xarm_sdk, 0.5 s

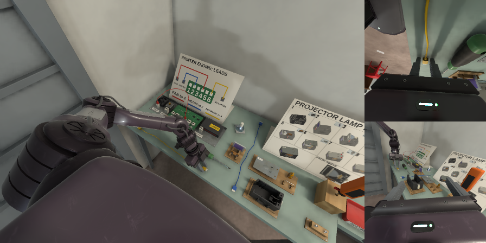R 395 -344 176, 49 87 -7, 84 -45 31, 110. L 399 152 16, 5 -50 -86, 99 10 0, 24. Base. Head 40 52. Camera 112 47 758, 47 39 -79, 64 -77 0
right.set_servo_cartesian([395.4, -343.7, 176.0, 102.8, -71.6, 138.5])
right.set_gripper_position(850)
left.set_servo_cartesian([399.3, 152.2, 16.1, 179.9, 30.5, 95.9])
left.set_gripper_position(183)
base.move(0.0, 0.0, 0.0)
head.move(39.8, 52.1)

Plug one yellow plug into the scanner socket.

right.set_servo_cartesian([395.5, -343.6, 176.0, 102.7, -71.5, 138.5])
left.set_servo_cartesian([399.1, 152.5, 16.4, 179.6, 30.2, 95.8])
left.set_gripper_position(0)
base.move(-0.1, -0.1, 0.0)
